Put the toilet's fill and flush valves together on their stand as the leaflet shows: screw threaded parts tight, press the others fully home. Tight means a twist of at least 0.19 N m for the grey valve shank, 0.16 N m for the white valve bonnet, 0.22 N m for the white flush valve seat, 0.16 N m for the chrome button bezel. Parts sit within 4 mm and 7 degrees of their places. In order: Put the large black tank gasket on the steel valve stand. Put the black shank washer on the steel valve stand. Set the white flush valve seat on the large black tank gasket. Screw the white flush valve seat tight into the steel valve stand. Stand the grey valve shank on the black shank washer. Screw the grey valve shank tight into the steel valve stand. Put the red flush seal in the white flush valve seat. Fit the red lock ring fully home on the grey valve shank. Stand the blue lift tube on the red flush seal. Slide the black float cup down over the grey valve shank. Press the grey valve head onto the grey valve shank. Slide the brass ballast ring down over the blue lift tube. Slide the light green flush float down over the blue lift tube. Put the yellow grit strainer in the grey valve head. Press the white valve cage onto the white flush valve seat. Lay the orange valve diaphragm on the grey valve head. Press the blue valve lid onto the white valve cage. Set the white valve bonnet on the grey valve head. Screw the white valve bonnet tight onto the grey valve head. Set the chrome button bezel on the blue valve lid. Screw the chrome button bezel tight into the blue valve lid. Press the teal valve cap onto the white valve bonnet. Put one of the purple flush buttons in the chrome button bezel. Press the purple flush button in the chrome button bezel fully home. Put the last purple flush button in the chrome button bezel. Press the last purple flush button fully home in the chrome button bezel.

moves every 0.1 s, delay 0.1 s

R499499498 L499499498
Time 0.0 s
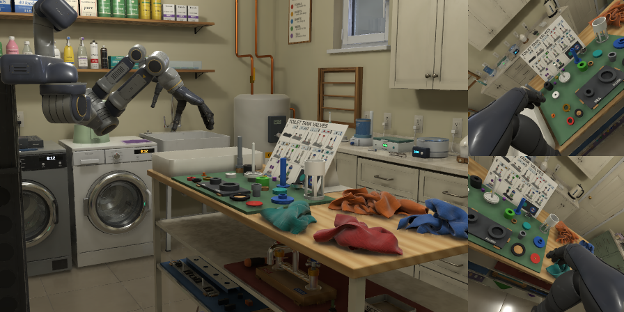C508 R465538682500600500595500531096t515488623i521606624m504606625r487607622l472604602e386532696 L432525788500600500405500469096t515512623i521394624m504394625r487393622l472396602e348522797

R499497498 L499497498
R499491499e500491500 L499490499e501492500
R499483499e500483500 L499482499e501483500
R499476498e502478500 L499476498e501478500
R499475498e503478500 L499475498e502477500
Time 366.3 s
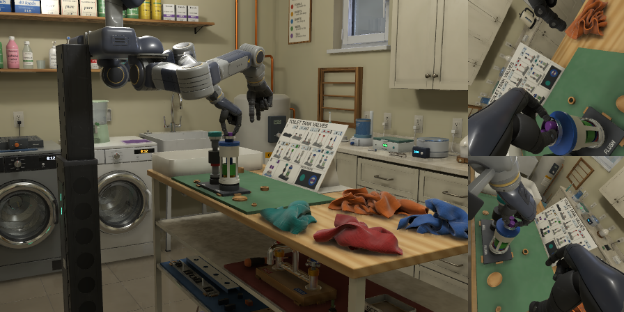C508 R519532698500600500531500595046t515505624i515589626m506543574r490540566l479539560e472500610 L497549740494597525402500480008t515470624i516440625m507455563r490457556l478458551e449475793

L503485502t500505500i499493500m500500501r500501501l500500501e498492498
L508489503t500504500m500502504r500502504e499494498
L511497503t500502500m500503505r500501503l501502505e501500498
L507503502m499500505r500502506l500501503
L502506501m499500504r500500504l501502505
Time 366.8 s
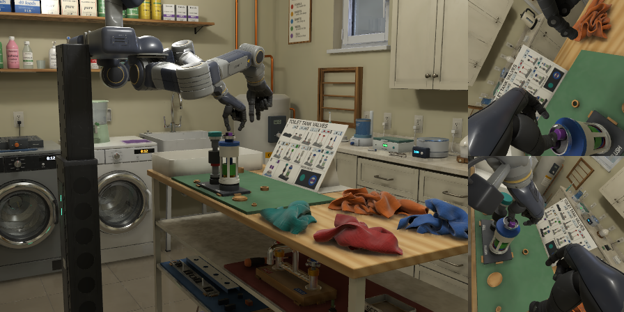C508 R519532698500600500531500595046t515505624i515589626m506543574r490540566l479539560e472499610 L501545741494597525402499480015t515475624i515432625m507458567r490458559l478460554e449472793

L499507501m500500504r500501503l500501504
L498507501m500501504r500500502l501501504
Lm500500502r500500502l500500502
Lm500499502r500500502
L499506503r500500502
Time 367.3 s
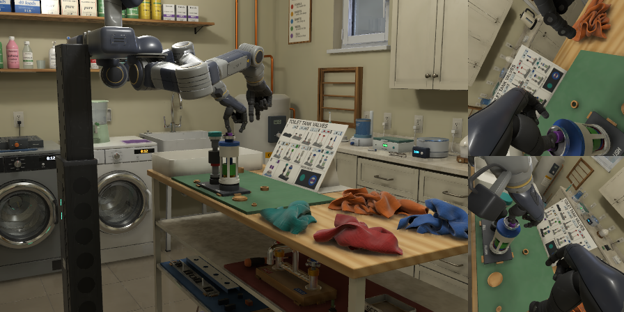C508 R518531698500600500531500595046t515505624i515589626m506543574r490540566l479539560e472499610 L502546741494597525402500480015t513475624i515431625m506458572r490459564l479461559e449474793

Lt503500501
Lm500499501
hold
L497507503t504499500
L498508503
L498509503
hold
Lt505498501
hold
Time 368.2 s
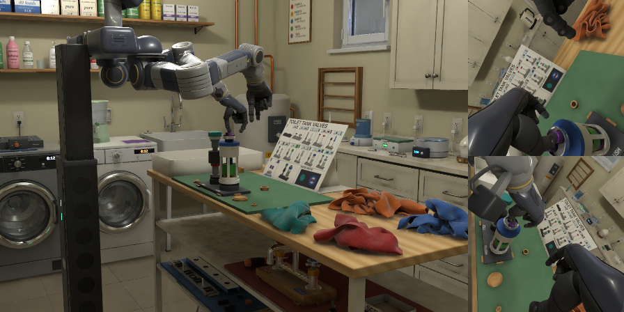C508 R519531698500600500531500595046t515505624i515589626m506543574r490540566l479539560e472499610 L502546741494597525402499480017t513475624i515431625m507456574r490459566l478461559e449474793

Lt506498501
L498510503
L498511503
L497512503t507498500
hold
L498512504t508498500
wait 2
L498504504t509498501
L498492504
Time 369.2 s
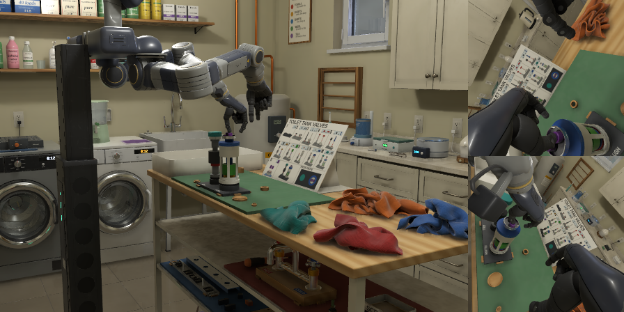C508 R519531698500600500531500595046t515505624i515589626m506543574r490540566l479539560e472499610 L502546741493597525402499480016t514475624i515431625m507456574r490459566l478461559e450474793

L498488502t508498501e497491500
L497491500t499500500
Lt494501500
hold
Lt496501499
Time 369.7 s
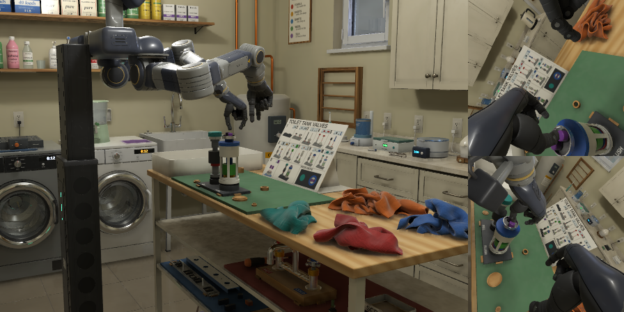C508 R519531698500600500531500595046t515505624i515589626m506543574r490540566l479539560e472499610 L502543741494597525402499480015t518474625i515431625m507456574r490459566l478461559e448472794

hold
L500500501
L500500502
hold
L499499501
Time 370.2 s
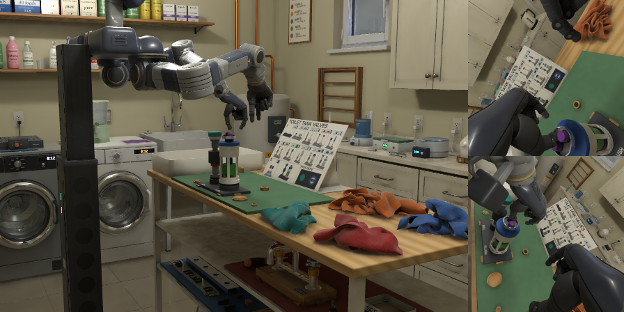C508 R519532698500600500531500595046t515505624i515589626m506543574r490540566l479539560e472499610 L502543742494597525402500480016t515475624i515431625m507456574r490459566l478461559e448472794

hold
hold
L495500501496496498500
L491501501491493497500t500496499i501505499
L489502501489492497500t500498500i500502500
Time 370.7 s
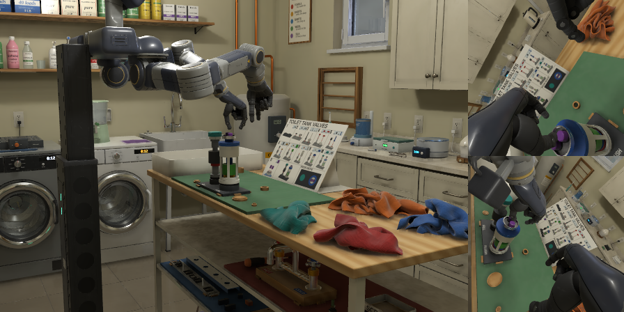C508 R519532698500600500531500595046t515505624i515589626m506543574r490540566l479539560e472499610 L501543741495598521403500476016t515475624i515432625m507456574r490459566l478461559e448472794

L489502501489492496500t500498500i501503500
L490502500489493496500t500494499i501506499m500500498r500500498l501500498
L491503500489493497500t499500500i500502500m500500501r500501500l501500500e494504513
L494507500i499498500
L496510500t500503501
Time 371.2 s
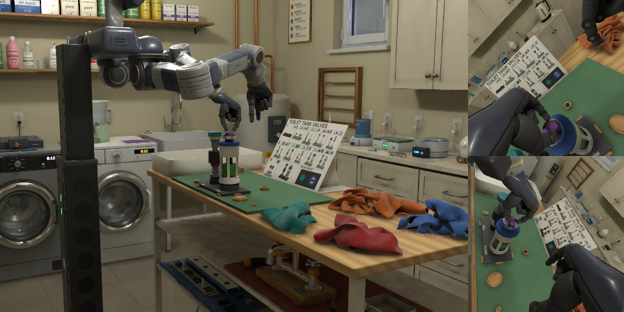C508 R519532698500600500531500595046t515505624i515589626m506543574r490540566l479539560e472500610 L497545741500600501407500463009t515470623i516437625m507456573r490460565l479461559e445475802

L498509500500500500500r500500501l500500501
L499506501
L499503501
hold
hold
Lt500495500i500504500
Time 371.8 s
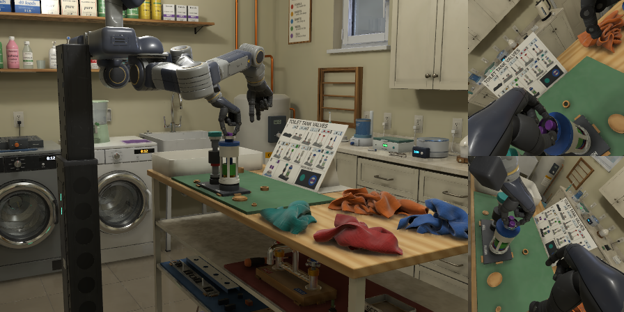C508 R519532698500600500531500595046t515505624i515589626m506543574r490540566l479539560e472500610 L497549741500600500407500463013t515472624i515434625m507456575r490460566l479461560e446477802

hold
Lt500495500
Lt500496500i501505500
Lt500501500i501505500
Lt500499500i500501500
